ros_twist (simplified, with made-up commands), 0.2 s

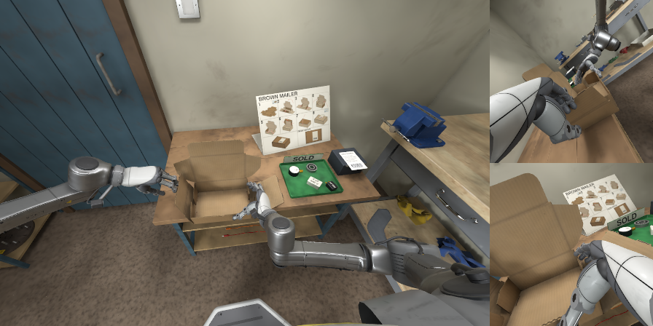R 519 -64 63, 47 67 -57, 83 -55 3, 104, tips 7 -23 126, 25 126 126, 6 126 127, -11 126 123. L 558 199 132, 13 -35 -93, -6 93 -36, 33, tips 15 -26 134, 26 -76 135, 7 -75 135, -11 -44 71. Base. Head -9 46. Camera 133 -12 672, 69 -12 -72, -16 -99 0

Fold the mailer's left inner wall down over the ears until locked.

right_twist: {linear: {x: 0.000, y: 0.000, z: 0.000}, angular: {x: 0.00, y: 0.00, z: 0.00}}
right_gripper: {position: 0.103}
right_thumb: {thumb_x: 0.000, thumb_y: 0.000, thumb_z: 0.000}
right_index: {index_x: 0.000, index_y: 0.000, index_z: 0.000}
right_middle: {middle_x: 0.000, middle_y: 0.000, middle_z: 0.000}
right_ring: {ring_x: 0.000, ring_y: 0.000, ring_z: 0.000}
left_twist: {linear: {x: -0.006, y: -0.106, z: 0.037}, angular: {x: 0.44, y: -0.08, z: -0.11}}
left_gripper: {position: 0.034}
left_thumb: {thumb_x: 0.000, thumb_y: 0.000, thumb_z: 0.000}
left_index: {index_x: 0.000, index_y: 0.000, index_z: 0.000}
left_middle: {middle_x: 0.000, middle_y: 0.000, middle_z: 0.000}
left_ring: {ring_x: 0.000, ring_y: 0.000, ring_z: 0.000}
cmd_vel: {linear: {x: 0.000, y: 0.000}, angular: {z: 0.00}}
head: {pan: 0.00, tilt: 0.00}
